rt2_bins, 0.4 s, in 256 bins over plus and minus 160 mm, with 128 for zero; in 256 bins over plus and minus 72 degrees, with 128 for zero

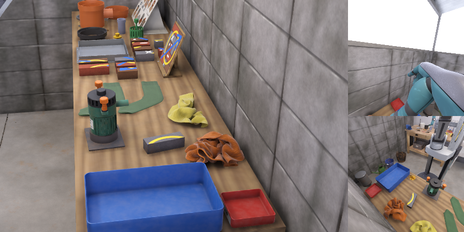R 551 154 675, 64 19 -74, 63 -69 36, 65, tips 15 -10 122, 16 103 119, 6 37 87, -9 31 78, -19 33 71. Base. Camera 822 -1346 990, -2 89 -46, 100 3 1

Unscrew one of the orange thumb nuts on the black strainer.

0 132 127 126 128 128 128 77 128 128 128 128 128 128 128 128 128 128 128 128 128 128 128 113 132 128
